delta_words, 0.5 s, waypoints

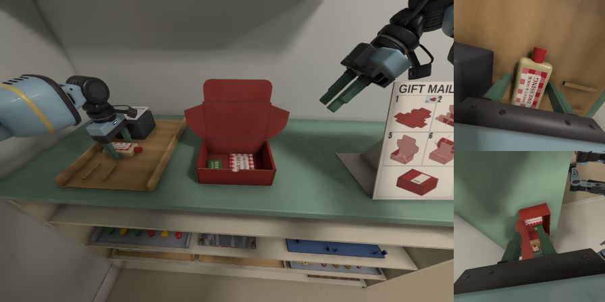R 251 156 365, -50 86 1, -4 -1 -100, 34. L -376 358 432, 1 100 0, -5 0 -100, 76. Base. Camera 380, 0 65 76, 100 0 0

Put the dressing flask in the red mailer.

R right 0 L right 0 close 12 B500500500
